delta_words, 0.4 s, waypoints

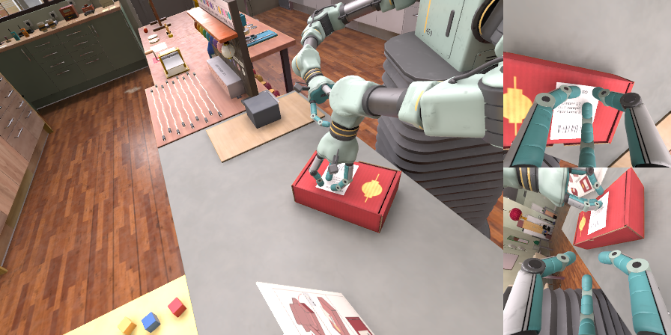R 138 511 699, 21 38 -90, -9 93 37, 40, tips 0 -28 146, 24 14 146, -24 14 146. L 74 555 490, -26 96 -4, -95 -26 -16, 22, tips 0 18 147, 17 -10 148, -17 -10 148. Base. Camera 650, -16 68 72, 97 23 0

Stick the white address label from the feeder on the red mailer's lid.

R near 1 cw 1 open 1t500500500i500500500m500500500 L right 20 away 30 tipaway 0 close 1t500500500i499500499m500500500 B500500500
